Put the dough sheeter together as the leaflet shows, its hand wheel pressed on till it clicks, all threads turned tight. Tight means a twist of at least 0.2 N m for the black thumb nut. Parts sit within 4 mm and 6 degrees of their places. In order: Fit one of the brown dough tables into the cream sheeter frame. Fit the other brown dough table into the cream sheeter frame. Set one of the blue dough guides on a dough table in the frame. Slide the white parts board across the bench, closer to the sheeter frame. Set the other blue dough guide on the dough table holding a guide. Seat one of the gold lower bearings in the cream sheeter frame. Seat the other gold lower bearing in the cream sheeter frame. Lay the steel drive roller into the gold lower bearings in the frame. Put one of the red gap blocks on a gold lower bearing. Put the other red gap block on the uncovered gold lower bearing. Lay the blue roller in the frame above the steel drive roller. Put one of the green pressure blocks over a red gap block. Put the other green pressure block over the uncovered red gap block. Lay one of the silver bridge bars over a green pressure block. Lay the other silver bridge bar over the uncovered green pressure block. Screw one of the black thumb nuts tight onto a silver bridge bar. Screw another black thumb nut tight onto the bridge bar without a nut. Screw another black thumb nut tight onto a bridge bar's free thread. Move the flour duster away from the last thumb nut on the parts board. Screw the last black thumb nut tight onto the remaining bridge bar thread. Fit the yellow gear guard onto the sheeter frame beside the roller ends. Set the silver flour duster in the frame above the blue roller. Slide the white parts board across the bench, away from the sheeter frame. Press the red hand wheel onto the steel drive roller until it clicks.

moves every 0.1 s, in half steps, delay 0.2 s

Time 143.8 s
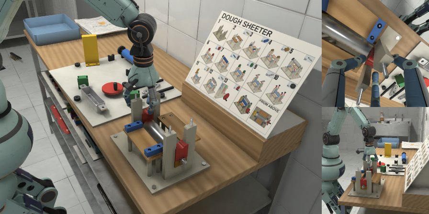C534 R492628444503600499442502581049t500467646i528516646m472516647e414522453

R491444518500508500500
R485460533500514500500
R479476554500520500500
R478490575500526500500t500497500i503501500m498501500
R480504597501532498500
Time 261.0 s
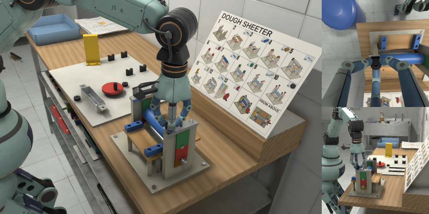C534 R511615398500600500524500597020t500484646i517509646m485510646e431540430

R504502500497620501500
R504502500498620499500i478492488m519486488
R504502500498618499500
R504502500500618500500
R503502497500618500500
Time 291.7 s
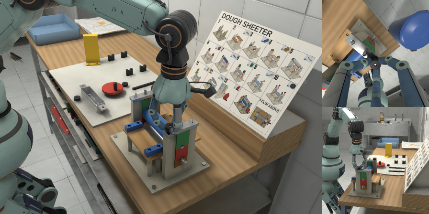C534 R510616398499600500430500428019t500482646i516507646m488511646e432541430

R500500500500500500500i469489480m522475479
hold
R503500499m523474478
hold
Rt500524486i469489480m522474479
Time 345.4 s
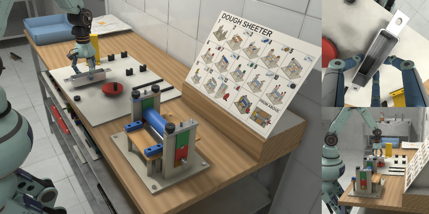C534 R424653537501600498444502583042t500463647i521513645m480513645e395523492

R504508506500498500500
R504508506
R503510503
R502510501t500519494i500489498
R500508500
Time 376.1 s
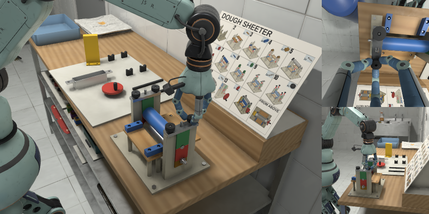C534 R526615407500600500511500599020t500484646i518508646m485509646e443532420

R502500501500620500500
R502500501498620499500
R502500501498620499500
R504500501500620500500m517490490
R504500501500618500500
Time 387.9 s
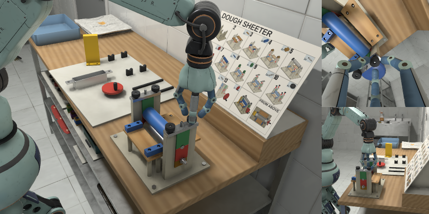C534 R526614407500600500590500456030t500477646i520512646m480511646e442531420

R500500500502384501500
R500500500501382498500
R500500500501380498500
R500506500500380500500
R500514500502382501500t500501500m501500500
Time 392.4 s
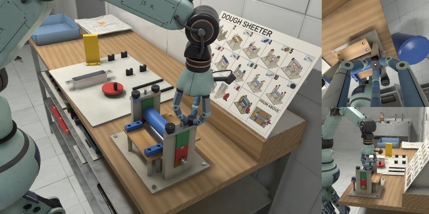C534 R525616407500600500457500410019t500482646i516508646m486510646e442532420

R507500498500536500500
R507498498498526499500
R505498498499520497500
R503500499500500500500
hold
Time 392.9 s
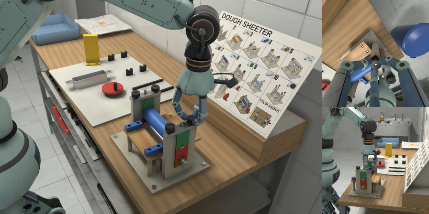C534 R525616408500600500437500422018t500483646i517508646m485505645e442532420

R503500499i469487479m525483481
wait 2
Rt500523487i471486481m525485482
Rt500511495i485493493m513492493
Rt500499500i500500501m500499500
Rt500497500i502501500m498501500
Rt500496500i502502500m497501500
hold
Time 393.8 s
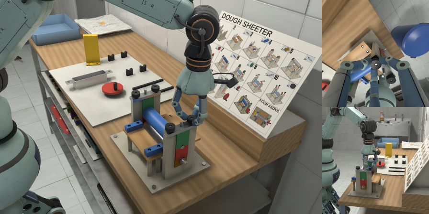C534 R525616407499600500440499420023t500481646i518509647m483506646e443532420

Rt500499500
hold
Rm500500499
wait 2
R500482500
R499462504500498500500
R493452512500492500500m499501501
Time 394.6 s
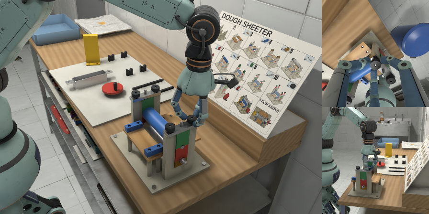C534 R525615407499600500440499420027t500479646i520511647m481507645e442532420

R484454524502484501500t500499500m499503501
R472466545502470501500m499504501
R460476566503456499500t500498501i501501500m499504501
R447488589504444500500t500498501
R437498602506434500500t500495501i504503500m496503501
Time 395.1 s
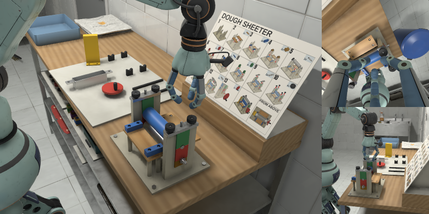C534 R520604417500600501459501409029t500478646i520511647m480510646e435525424

R436504606506430500500t500496500i503502500
R437506602504432500500t500495500i504503500m495503500
R438508600504434500500t500496500i504502500m496503500
R438508600507434498500t500495500i504503500m496503500
R437510602507432498500t500496500i504502500m496503500
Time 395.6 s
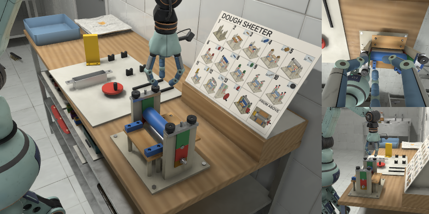C534 R503605445499600504521504402041t500471647i524514647m475514647e421517433

R438510600505432498500t500495500i504502500m496503500
R440508601505434498500t500496500i504502500m496502500
R440508601508436497500t500495500i505503500m496502500
R440510601508434497500t500496500i505503500m496502500
R437510602506432496500t500496500i504503500m496502500
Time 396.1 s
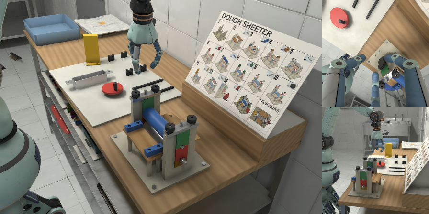C534 R486608473499600507575506434054t500464647i530517647m470518647e411514438

R437510602506432496500t500495500i504502500m496503500
R439508603508434495500t500495500i504502500m496503500
R440508601508434495500t500495500i505502500m495503500
R440510599507436494500t500496500i504503500m495502500
R439510603507434494500t500495500i505503500m495502500
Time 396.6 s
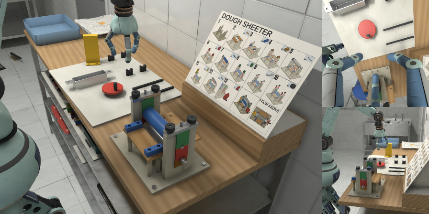C534 R469610501498599511600503493068t500457647i536521647m464521647e408514444

R438510605507434494500t500495500i504503500m495502500
R440510601507434492500t500495500i505503500m495503500
R440510601507434492500t500495500i505502500m496503500
R440508601507434492500t500495500i505502500m496503500
R438510605507434492500t500496500i504502500m496502500
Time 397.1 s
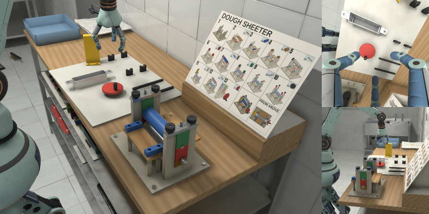C534 R452613529498599514585494553083t500450647i543525647m457525647e407517455

R436512606508432490500
R435510608508430490500
R434510610509428488500
R434512610507430488500
R436510604507434488500
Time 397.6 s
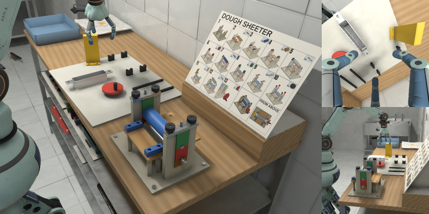C534 R434615559497598518534484593091t500446647i547527647m453526647e406525471

R444510596508440490500
R457506571507454492500
R474504546505470493500
R487502523503484497500
hold
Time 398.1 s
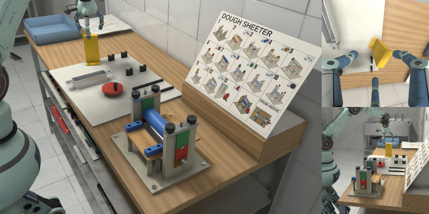C534 R420618581497598521484479596091t500446647i547527647m453526647e402536486

hold
hold
hold
R503518503
R505536504499502502500
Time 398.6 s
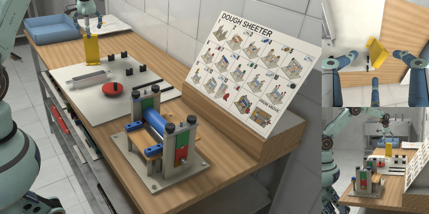C534 R420618582496598522482478596091t500446647i547527647m453526647e402536486

R505548504
R502548501
R501542498
R500530500
R500514500
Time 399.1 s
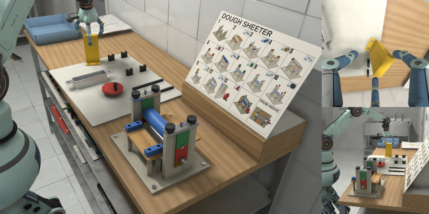C534 R421629583496598521483478596091t500446647i547527647m453526647e403540490

hold
R500500500
Rt500505500i496498500m504498500
hold
Ri496498500m504498500
Rt500505500i496498500m504498500
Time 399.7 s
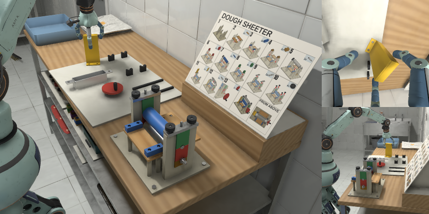C534 R421631583496598521483478596088t500449647i545526647m455526647e403540490

Rt500505500i496498500m504498500
Rt500505500i496498500m504498500
Rt500505500i500500499m504498500
Rt500505500m500500499
Rt500505500
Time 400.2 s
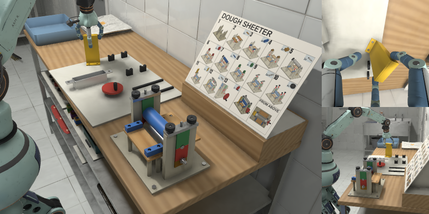C534 R421631583496598521483478596076t500456647i541524647m459523647e403540490

Rt500506500
Rt500506499i499500500
Rt500506500
Rt500506500
Rt500505500
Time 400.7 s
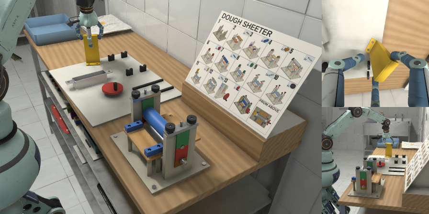C534 R421631583496598521483478596071t500465647i542524646m459523646e403540490

Rt500505500
Rt500505500
Rt500505500
Rt500505500
Rt500505500
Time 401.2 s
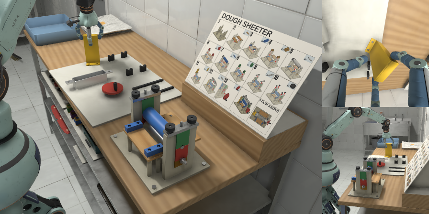C534 R421631583496598521483478596066t500473647i542524646m459523646e403540490

Rt500505500
Rt500505500
Rt500505500
Rt500505500
Rt500505500
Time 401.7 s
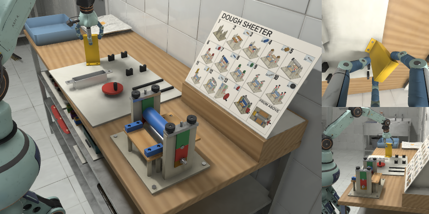C534 R421631583496598521483478596061t500480647i542524646m459523646e403540490

Rt500505500
Rt500505500
Rt500505500
Rt500505500
Rt500505500
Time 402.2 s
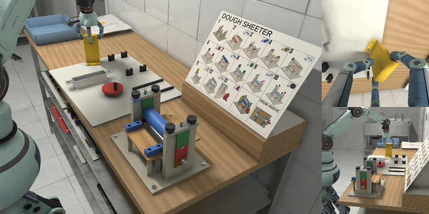C534 R421631583496598521483478596056t500488647i542524646m459523646e403540490

Rt500505500
Rt500503498i494497500m506497500
Rt500511492i481489496m519489496
Rt500520485i467481489m533481489
Rt500523482i459478482m541478482
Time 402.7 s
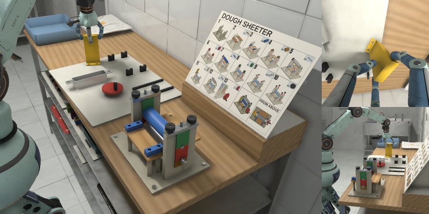C534 R421631583496598521483478596049t500495646i541523646m460522646e403540490

Rt500517486m540482482
Rt500515488
hold
Rt500516487i460483482
Ri460484483
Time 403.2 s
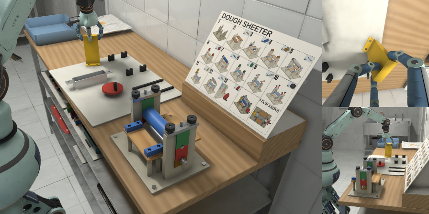C534 R421631583496598521483478596042t500502641i539517646m462517646e403540490

hold
hold
R501480498
R501460496500502500500
R508448486500510500500
R516448470497520501500
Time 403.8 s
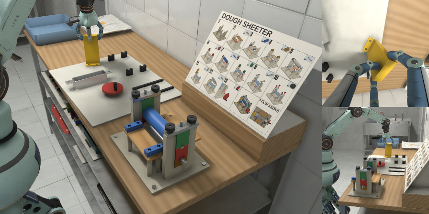C534 R421628583496598521483478596042t500502641i539517646m462516646e403539489

R528452444494538504500
R539460421492554505500i459484483m540484483
R549468401489566506500
R555476390489574506500
R557480385488578504500
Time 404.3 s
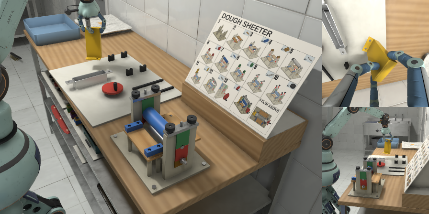C534 R429615565500599517523483596042t500503641i539518646m462517646e404528476

R556482387489578502500
R556486389491578501500
R557486385492578499500m541485482
R557486385493578497500
R557488385493580495500
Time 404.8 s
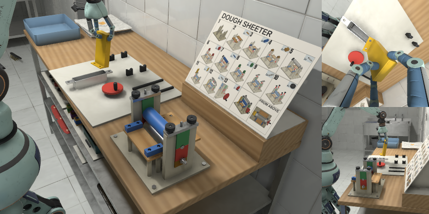C534 R445611534506600507582491556042t500502641i539517646m462517646e404517457

R556492387494578493500
R558496387494578493500
R558504387495578492500
R556514389494578489500
R556520389492576488500
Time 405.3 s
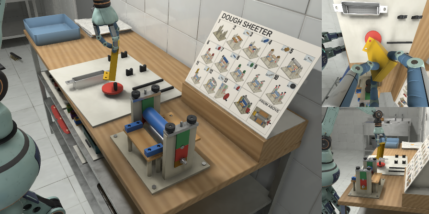C534 R459609506511599498599488494042t500503641i539518646m462517646e402512444

R556526387492576486500
R558530387493574484500
R558534389493566484500i458484482m541485482
R557538396494552487500
R552540409495538490500
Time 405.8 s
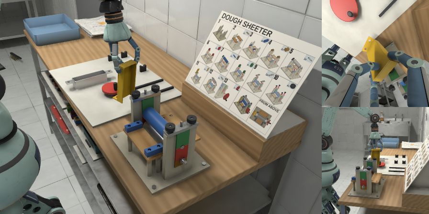C534 R474616474515597483570477432043t500503641i539518646m462517646e405512440

R539534432496520494500
R527526457497506497500
R515514478
hold
hold
